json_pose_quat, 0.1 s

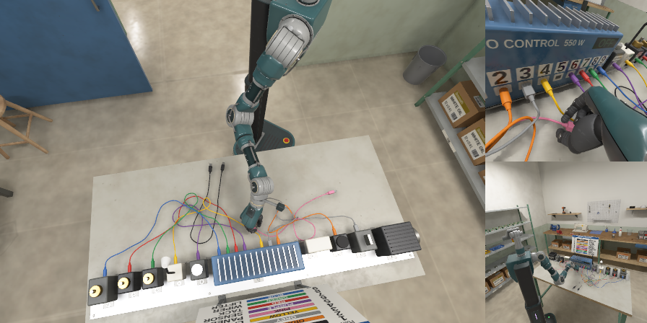R 257 -645 22, 31 -6 -95, -18 -98 0, 3, tips 15 34 124, 16 60 125, 6 43 74, -10 41 66, -21 39 60. Base. Camera 277 -820 1142, -19 34 -92, 86 51 1
{"arm": {"position": [0.257, -0.645, 0.022], "rotation": [0.015, 0.983, -0.092, 0.160], "gripper": 0.003, "thumb": [0.015, 0.034, 0.124], "index": [0.016, 0.060, 0.125], "middle": [0.006, 0.043, 0.074], "ring": [-0.010, 0.041, 0.066], "little": [-0.021, 0.039, 0.060]}, "base": [0.000, 0.000, 0.000]}

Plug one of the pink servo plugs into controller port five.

{"arm": {"position": [0.256, -0.647, 0.016], "gripper": 0.000, "thumb": [0.015, 0.033, 0.125], "index": [0.016, 0.062, 0.126], "middle": [0.006, 0.043, 0.075], "ring": [-0.010, 0.040, 0.067], "little": [-0.020, 0.039, 0.060]}}
